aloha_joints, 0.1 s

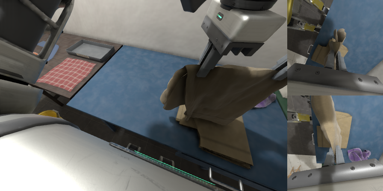R joints 111 53 -85 109 -70 106 -47, 388 -221 1090, 0 0 -100, 96 28 0, 7. L joints 114 7 -84 95 114 -96 17, 336 -47 1090, 0 0 -100, 96 28 0, 8. Torso joints 387. Base. Head 20 55. Camera 108 25 1249, 54 20 -82, 34 -94 0
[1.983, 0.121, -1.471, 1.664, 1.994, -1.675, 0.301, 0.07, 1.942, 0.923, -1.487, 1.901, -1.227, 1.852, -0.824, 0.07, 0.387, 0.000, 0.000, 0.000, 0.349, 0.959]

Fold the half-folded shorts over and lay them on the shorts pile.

[1.984, 0.122, -1.471, 1.666, 1.995, -1.675, 0.302, 0.03, 1.944, 0.922, -1.487, 1.900, -1.227, 1.854, -0.823, 0.04, 0.387, 0.000, 0.000, -0.111, 0.349, 0.958]
